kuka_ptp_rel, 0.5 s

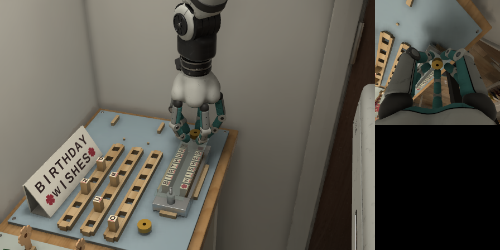R joints 35 43 112 0 26 161, 450 -277 61, 0 0 -100, -96 29 0, 32, tips 0 -24 146, 23 -7 147, 14 20 146, -14 20 146, -23 -8 147. Torso joints 769. Base. Camera 234 445 597, 25 -78 -57, -95 -31 0

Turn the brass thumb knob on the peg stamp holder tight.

PTP_REL {A1 0.04, A2 0.12, A3 -0.03, A4 0.36, A5 -0.16, A6 -55.68}
GRIP(32.1)
